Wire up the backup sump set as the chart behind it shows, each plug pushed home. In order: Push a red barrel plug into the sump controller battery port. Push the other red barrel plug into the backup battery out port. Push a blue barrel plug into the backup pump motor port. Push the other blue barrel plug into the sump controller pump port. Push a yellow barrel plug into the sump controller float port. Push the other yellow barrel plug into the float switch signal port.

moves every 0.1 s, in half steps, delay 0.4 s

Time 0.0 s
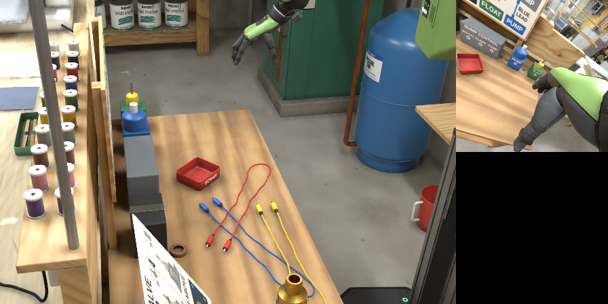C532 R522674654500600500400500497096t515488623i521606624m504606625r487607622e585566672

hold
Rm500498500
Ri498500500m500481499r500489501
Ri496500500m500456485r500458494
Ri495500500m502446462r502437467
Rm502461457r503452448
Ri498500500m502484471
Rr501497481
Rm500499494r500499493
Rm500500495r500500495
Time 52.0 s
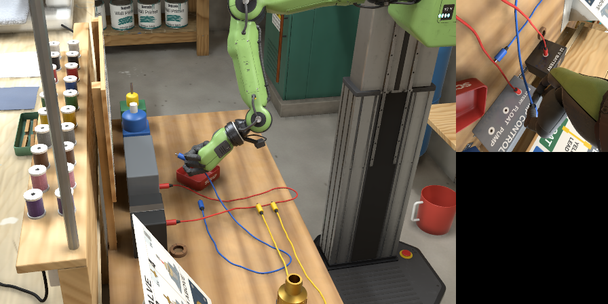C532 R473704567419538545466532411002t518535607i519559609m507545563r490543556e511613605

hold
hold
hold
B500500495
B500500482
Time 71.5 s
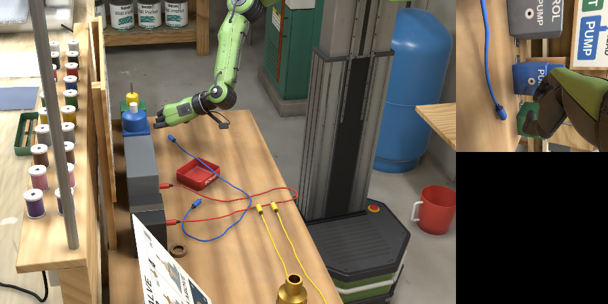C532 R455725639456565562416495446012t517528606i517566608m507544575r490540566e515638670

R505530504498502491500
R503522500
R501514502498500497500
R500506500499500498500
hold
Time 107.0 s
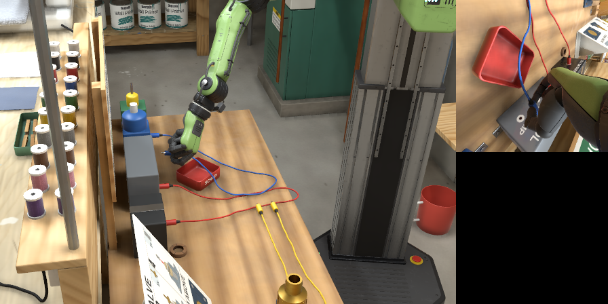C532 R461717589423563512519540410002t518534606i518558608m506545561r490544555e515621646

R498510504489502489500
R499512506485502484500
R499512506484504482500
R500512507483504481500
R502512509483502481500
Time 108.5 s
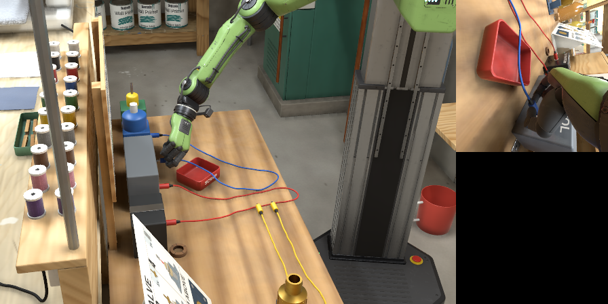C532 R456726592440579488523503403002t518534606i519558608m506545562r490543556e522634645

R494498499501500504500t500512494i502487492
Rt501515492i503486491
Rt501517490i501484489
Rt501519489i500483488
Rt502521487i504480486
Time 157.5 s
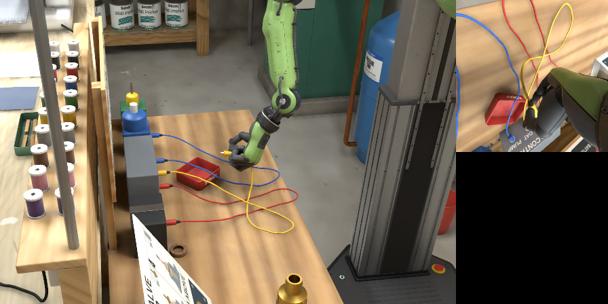C532 R502711579417545532509568428003t519532608i518556609m507546563r490543556e535605611

B433496560
B437496558
B441496554
B445497549
B449497544
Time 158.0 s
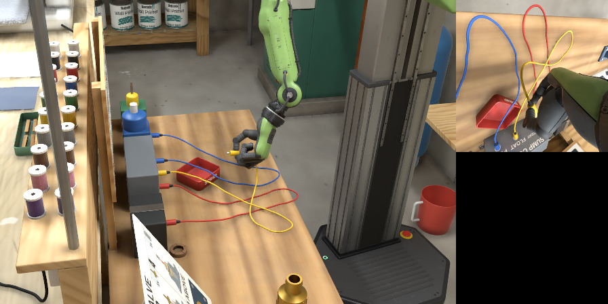C532 R506711580411545511527568432003t519532608i518556609m507546563r490543556e530605619

R500500500 B454498541
B459498535
B465498530
B471499526
B478499519
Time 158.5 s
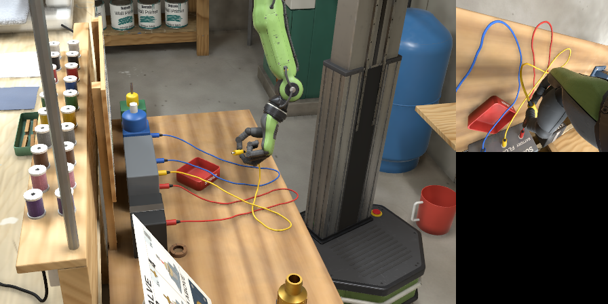C532 R508711582411545493539568439003t519532608i518556609m507546563r490543556e525605624

R500500500 B484499513
B490499509
B496499503
B500499494
B501499481
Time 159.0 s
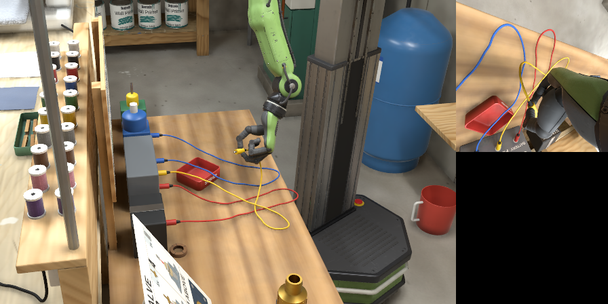C532 R509711582412545487544568442003t519532608i518556609m507546563r490543556e522604626

R500500500 B500499467
R497500502 B500499454
R496500505 B500499442
B500499433
R500498500 B500499428
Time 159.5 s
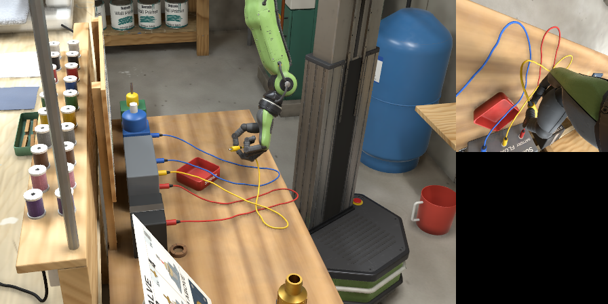C532 R503711589411545491541569440003t519532608i518556609m507546563r490543556e518604632

R500498500t499511493 B500499425
B499499424
B499499426
B499499432
B499499441
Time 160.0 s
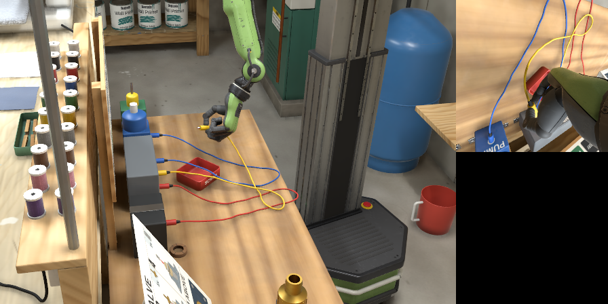C532 R480711621412545513525569432003t519532608i518556609m507546563r490543556e505604659

B499499451
B500499463
R502500499 B500499476
R502500496
R502500496
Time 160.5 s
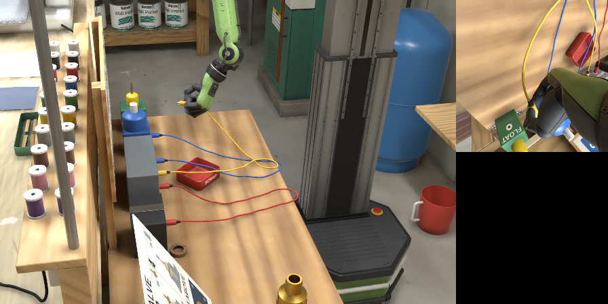C532 R466711656418545534508569428003t518533608i518556610m507546563r490543556e500604687

hold
hold
hold
R489506499498498497500 B500500500
R475512494495496494500
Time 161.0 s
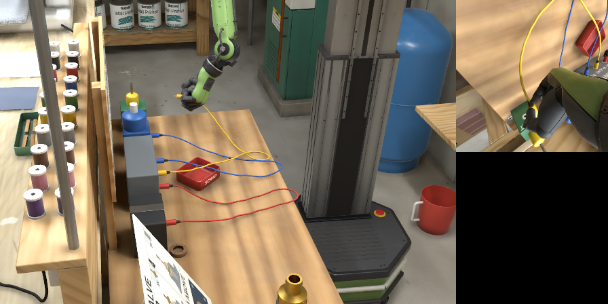C532 R465711662419545537505569427003t518533608i518556610m507546563r490543556e500604692

R459518489491494489500
R447524487487494487500
R447524487489494489500t500512493i503486490
R454520490490494493500t501515491i504484488
R464514490493496498500t501517490i504482487
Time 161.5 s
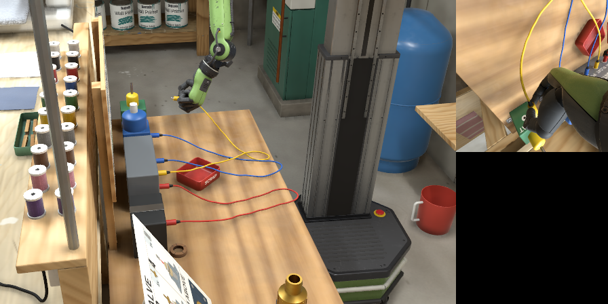C532 R460713660420550533510566425003t518533608i518556610m507546563r490543556e500605692

R475510494494498499500t501516490
R486504495t500511493i503486491m500500499r500500499
hold
hold
hold
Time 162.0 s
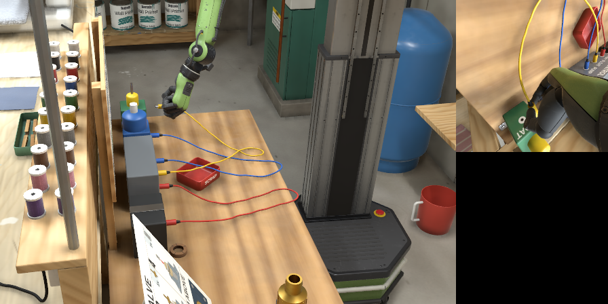C532 R449718658422557526517559421003t517533608i518556610m507546563r490543556e502612693

R498506504495502494500
R498514507489504489500
R499518511485506484500
R498518514484506482500
R492520519487504487500
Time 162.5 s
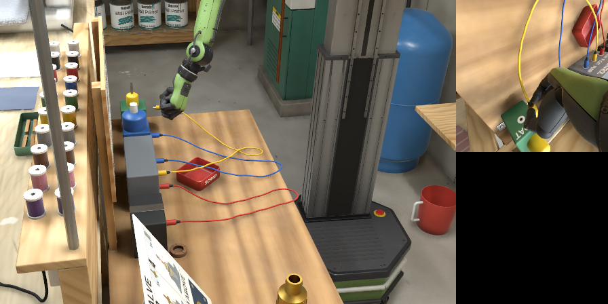C532 R449719658423559525518557420003t517533608i519556610m507546562r490543555e503612693

R487522520491502495500
R483518513492500499500
R482512506492500499500
R484504502492500499500
R486500498
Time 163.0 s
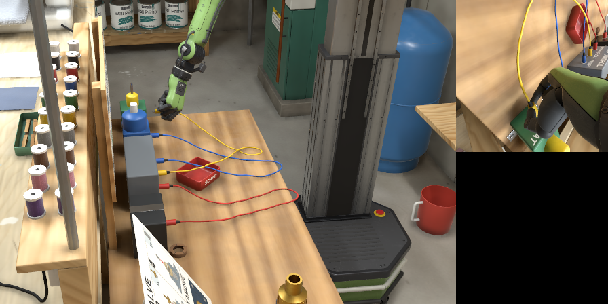C532 R447725662432570521520545413003t517533607i519556610m507546562r490543555e506618695

R489498499496500501500
R492500499
R493498500500498503500
R496496498504498505500
R493496498505498506500t501512493i503485490m500499501r500500501
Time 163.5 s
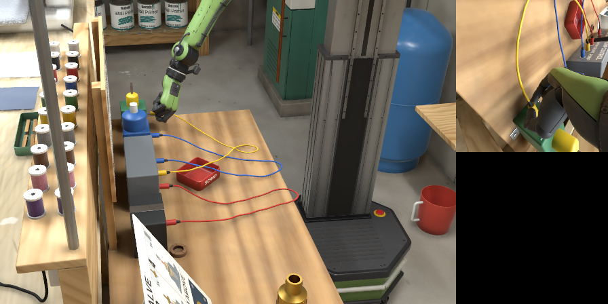C532 R443726662433572516521539410003t517533607i519556610m507546562r490543555e508623694

R493496498505498506500t501514491i503483488
R494496499504498505500t501517490i504482486
Rt501519489i504480485
Rt501521487i504478483
Rt501523485i505476481
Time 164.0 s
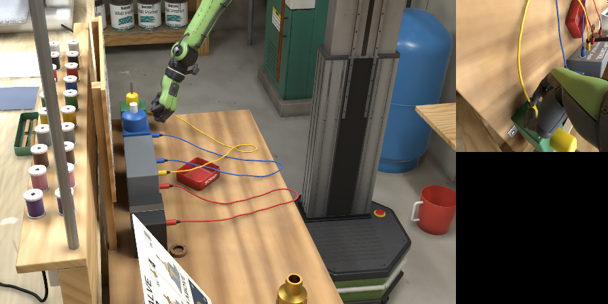C532 R442726662430570517521542412003t518533607i519556610m507545563r490543556e508623694

R494496499501500502500
R493496500502500503500
R490496500502498503500t502523485
R487496500504498505500
R488496501
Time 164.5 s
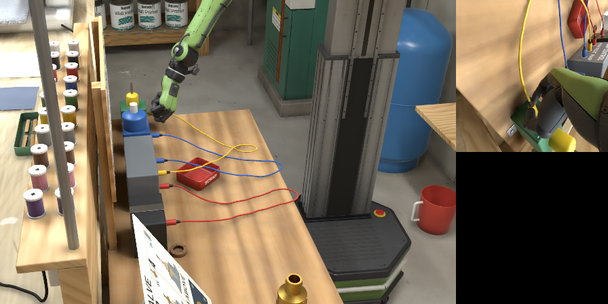C532 R442726662430569517521543412003t518533607i519556610m507545563r490543556e508623694

R487496503504500505500
R487496503
R485496504501498504500
R484496502
R482494503
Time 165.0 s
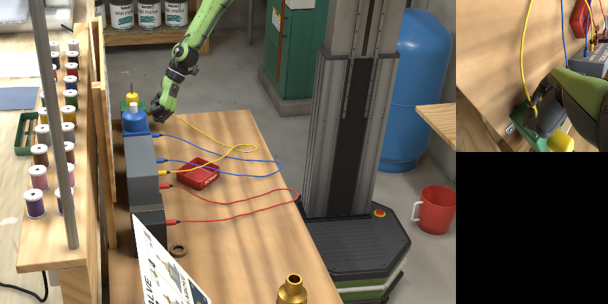C532 R441726662427567517521545413002t519533607i519556609m507545563r490543556e508624693

R482494503
R485494504498502501500
R485494504
hold
hold
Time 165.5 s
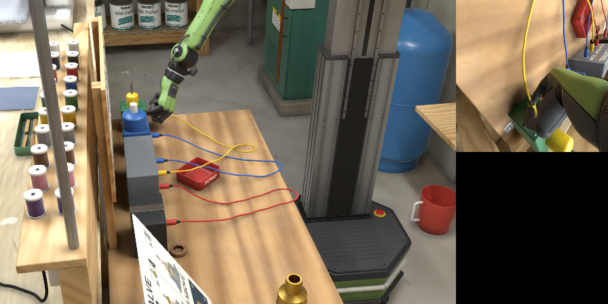C532 R440726661427566516521545413002t520533607i519556609m507545563r490543556e509625693

R494498502t499517490i503481486
R501500502502500499500t499506497i501492496
R503500500t500499500i500501500
Rt500498500i500502500
Rt501496501i500503500
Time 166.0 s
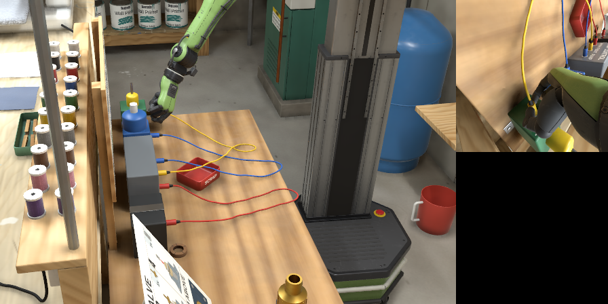C532 R440726661427566516521545413002t520533607i519556610m507545563r490543556e509625693

Rt501496500i500504500
Rt499492500i499510498m500499505r500498504
Rt498497499i499507499m500498507r500499505
Rt498501499i499504499m500499507r500499505
R503498500t498499499i498504499m499500506r500499505
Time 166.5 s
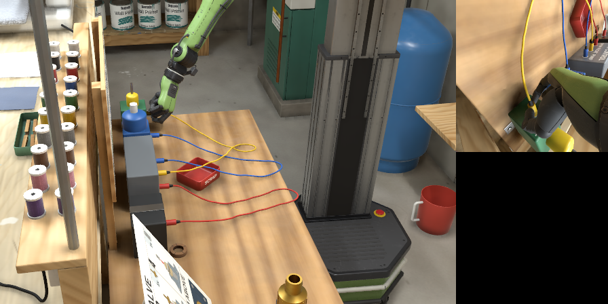C532 R440726661427567516521545413008t520529608i519560610m507545563r490543556e508624693

R509490498503500498500t497490500i498511499r500499505
R516478498508500497500m500501503
R529468498513502497500t499493500
R540460500517506499500m500500501
R541460501518508507500
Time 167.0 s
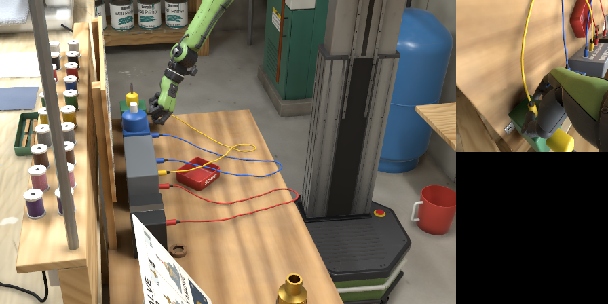C532 R441724661428567517522546414024t516520607i516574608m506543573r490541565e508623694

R537466502518510514500
R532470503516512521500
R531472504512512526500
R532470506511512527500
R535468509512512526500
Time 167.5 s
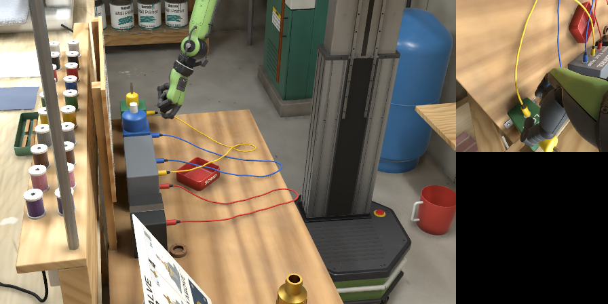C532 R449716662426560530515558420030t516516607i516578607m506543574r490541566e500606692

R540464510511512524500
R546460510511510524500
R550456512513510523500
R554454514514510522500
R552456515512510519500
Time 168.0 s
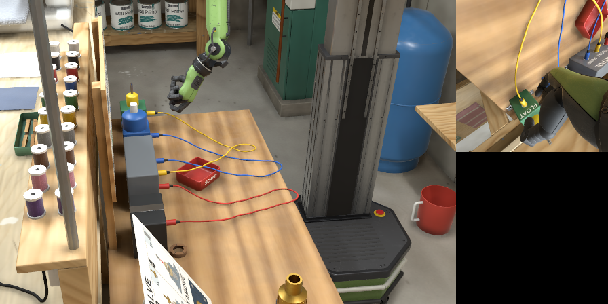C532 R458707664419539544491566426030t516516607i516578607m506543574r490541566e499604690

R545462513509508515500
R533470510507506510500
R523480507505504506500
R512490503
hold
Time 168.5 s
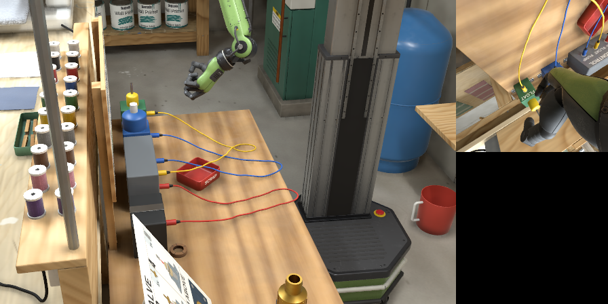C532 R471694668418519553473570434030t516516607i516578607m506543574r490541566e500604692

R500500500
hold
hold
hold
hold
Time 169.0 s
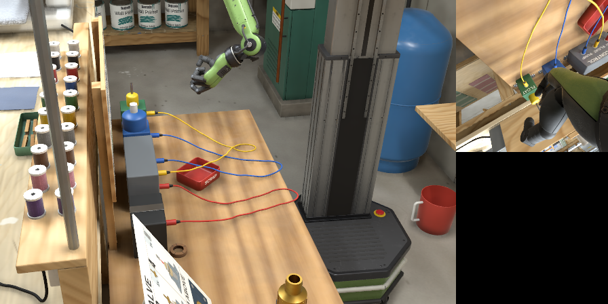C532 R474692669418516555470571436030t516516607i516578607m506543574r490541566e500605692

hold
hold
hold
hold
hold
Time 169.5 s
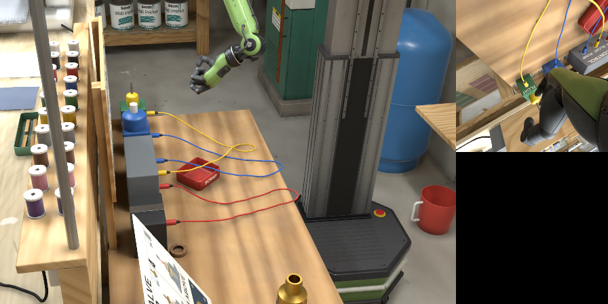C532 R474692669418516555470571436030t516516607i516578607m506543574r490541566e500605692

hold
hold
hold
hold
hold
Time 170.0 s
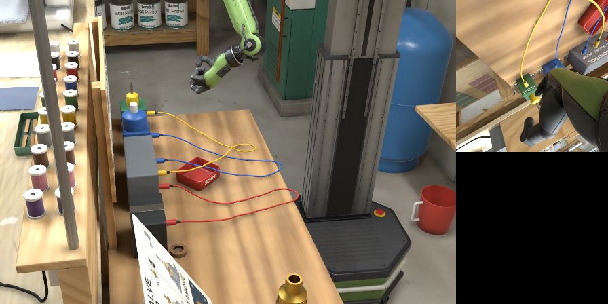C532 R474692669418516555470571436030t516516607i516578607m506543574r490541566e500605692

done
